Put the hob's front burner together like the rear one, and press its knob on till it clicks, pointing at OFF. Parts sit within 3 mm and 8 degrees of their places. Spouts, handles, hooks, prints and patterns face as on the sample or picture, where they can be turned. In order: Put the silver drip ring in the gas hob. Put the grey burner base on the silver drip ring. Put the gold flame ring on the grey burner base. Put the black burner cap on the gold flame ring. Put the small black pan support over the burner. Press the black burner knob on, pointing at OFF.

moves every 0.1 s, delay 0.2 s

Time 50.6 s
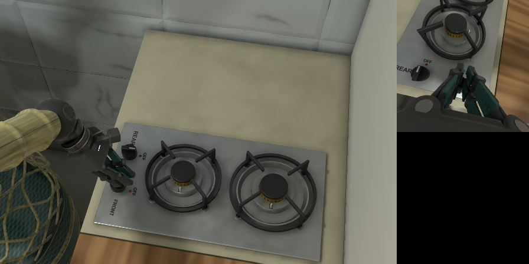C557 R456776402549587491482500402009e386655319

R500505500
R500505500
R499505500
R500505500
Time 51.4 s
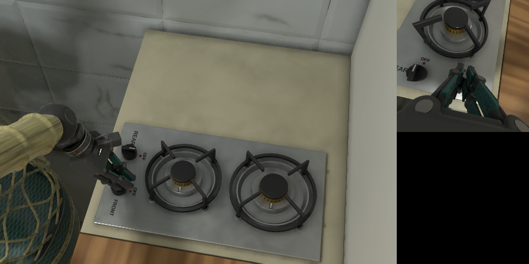C557 R456779402549587491482500402009e389657319

R501512500
R502514500
R502516500
hold
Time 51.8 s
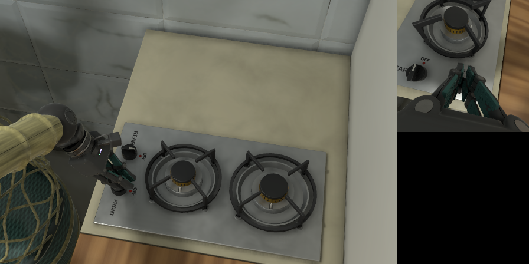C557 R456779402549587491482500402009e389657319

R501501500
hold
hold
hold
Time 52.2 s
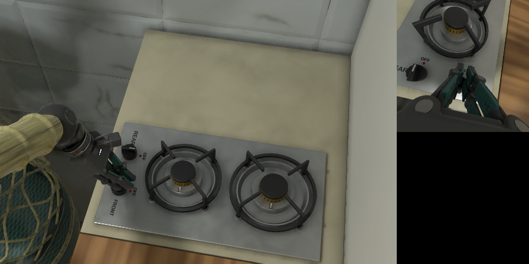C557 R456779402549587491482500402009e389657319

hold
hold
R500500501
R500498501
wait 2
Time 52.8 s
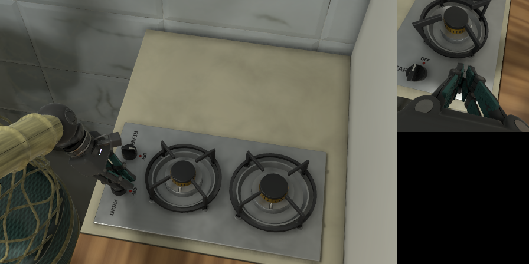C557 R456779402549587491482500402009e389657319

hold
R500500500
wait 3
R500500501500500500521
hold
hold
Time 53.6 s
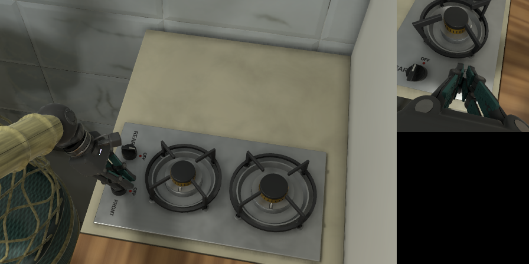C557 R456779402549587491482500402009e389657319

hold
R500496500
R500486500
R498474500
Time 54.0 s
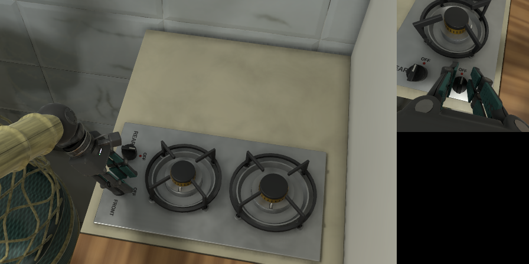C557 R456779402549587491482500402030e388657319

R494463500
R488457500500501500540
R478458500
R469462500500500500500
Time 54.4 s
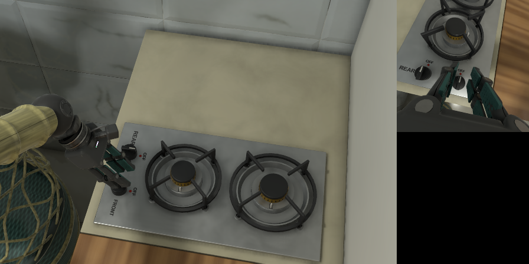C557 R454767402549587491482500402030e378649318

R466466499
R468471500
R475479500
R485488500
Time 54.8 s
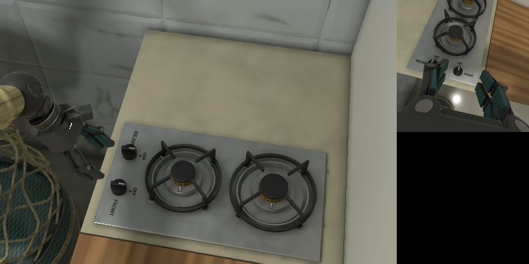C557 R441751401550586491481500402070e360642315

R494495500
hold
hold
hold
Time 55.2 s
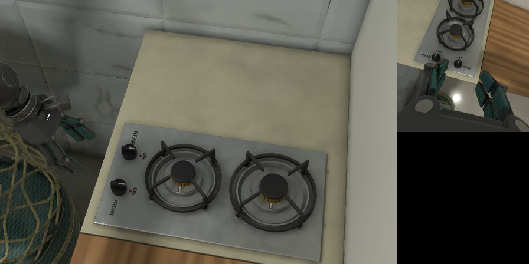C557 R436746401549586491481500402070e356641314

hold
hold
hold
hold
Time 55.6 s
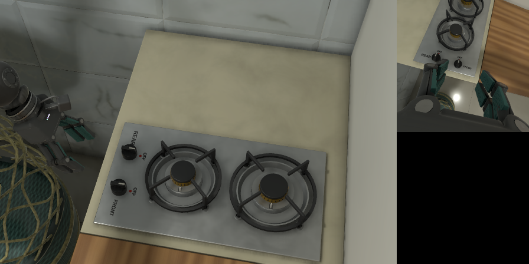C557 R436746401549587491481500402070e356641314

hold
hold
hold
hold
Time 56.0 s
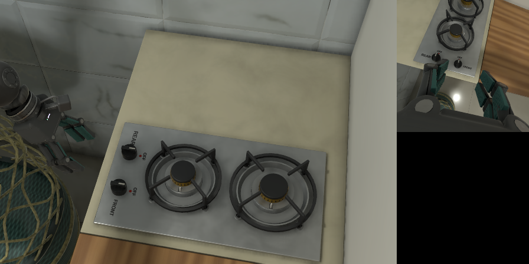C557 R436746401549587491481500402070e356641314

done
